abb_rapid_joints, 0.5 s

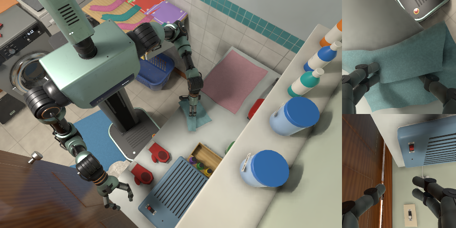R joints -4 12 137 7 -83 -81, 510 -260 1094, 77 0 -64, 0 100 0, 45, tips 0 -32 145, 12 31 146, -12 30 146. L joints -30 50 123 45 -70 -16, 324 339 888, 17 -14 -97, -75 62 -23, 65, tips 0 42 146, 12 -40 147, -12 -41 147. Torso joints 821. Base. Camera 611 -73 2033, -28 24 -93, 64 77 0
T_ROB_R: MoveAbsJ [-3.6,11.7,136.8,7.0,-82.7,-81.4], vmax, fine, tool0;
T_ROB_R: g_MoveTo 45.3;
T_ROB_R: Set_thumb [0.0,-32.0,145.2];
T_ROB_R: Set_index [11.5,30.6,146.5];
T_ROB_R: Set_middle [-11.5,30.1,146.4];
T_ROB_L: MoveAbsJ [-30.4,50.4,122.8,45.4,-70.0,-15.6], vmax, fine, tool0;
T_ROB_L: g_MoveTo 64.9;
T_ROB_L: Set_thumb [0.0,41.5,145.6];
T_ROB_L: Set_index [11.5,-40.5,146.7];
T_ROB_L: Set_middle [-11.5,-40.6,146.9];
Set_torso [820.9];
Set_base [0.0,0.0,0.0];

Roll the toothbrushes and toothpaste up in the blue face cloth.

T_ROB_R: MoveAbsJ [-3.6,11.6,136.8,7.0,-82.7,-81.5], vmax, fine, tool0;
T_ROB_R: g_MoveTo 45.4;
T_ROB_R: Set_thumb [0.0,-32.1,145.2];
T_ROB_R: Set_index [11.5,31.0,146.8];
T_ROB_R: Set_middle [-11.5,31.1,146.1];
T_ROB_L: MoveAbsJ [-30.3,50.3,122.5,46.6,-70.3,-19.5], vmax, fine, tool0;
T_ROB_L: g_MoveTo 65.7;
T_ROB_L: Set_thumb [0.0,42.4,145.9];
T_ROB_L: Set_index [11.5,-40.7,146.8];
T_ROB_L: Set_middle [-11.5,-40.2,146.9];
Set_base [0.1,0.0,0.0];
